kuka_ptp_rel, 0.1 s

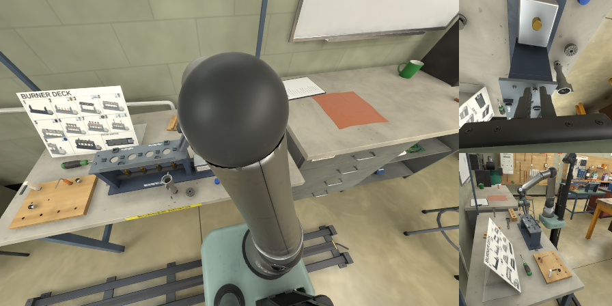R joints -67 17 -58 117 52 67 -121, 413 234 174, -11 52 -85, -97 -24 -2, 14. Torso joints 431. Base. Camera 5 135 635, 59 -12 -80, -20 -98 0

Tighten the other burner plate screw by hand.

PTP_REL {A1 -4.33, A2 0.85, A3 -2.19, A4 -1.41, A5 -5.47, A6 -1.01, A7 5.19}
